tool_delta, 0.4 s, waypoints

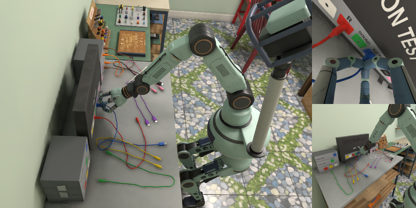R -175 1048 947, -77 64 -1, -25 -29 93, 1, tips 0 -8 133, 6 4 130, -7 7 134. Base. Camera 1123, 7 73 68, 100 -9 0

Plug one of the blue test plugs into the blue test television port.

R498498497500501500499t500505497i499499499m506494494 B501500500
